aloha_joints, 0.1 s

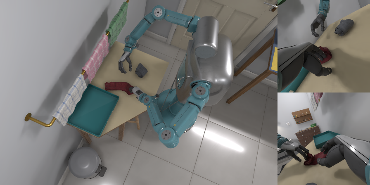R joints 99 22 -133 73 -142 -39 -67, 521 15 884, -48 74 -48, 80 59 12, 27, tips 15 26 124, 21 67 125, 4 68 125. L joints 80 64 -105 127 20 -32 57, 439 161 822, 16 -14 -98, -73 65 -21, 41, tips 15 -19 124, 21 -74 125, 4 -75 126. Torso joints 258. Base. Camera 464 761 2213, -3 -41 -91, -99 -14 10
[1.400, 1.114, -1.828, 2.220, 0.356, -0.558, 0.987, 0.42, 0.015, -0.019, 0.124, 0.021, -0.074, 0.125, 0.004, -0.075, 0.126, 1.720, 0.378, -2.314, 1.274, -2.474, -0.686, -1.178, 0.28, 0.015, 0.026, 0.124, 0.021, 0.067, 0.125, 0.004, 0.068, 0.125, 0.258, 0.000, 0.000, 0.000]

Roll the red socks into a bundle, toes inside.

[1.401, 1.114, -1.828, 2.220, 0.357, -0.559, 0.986, 0.42, 0.015, -0.019, 0.124, 0.021, -0.075, 0.125, 0.004, -0.074, 0.125, 1.768, 0.477, -2.352, 1.329, -2.516, -0.725, -1.193, 0.28, 0.015, 0.025, 0.124, 0.021, 0.067, 0.125, 0.004, 0.068, 0.125, 0.258, 0.000, 0.000, 0.000]
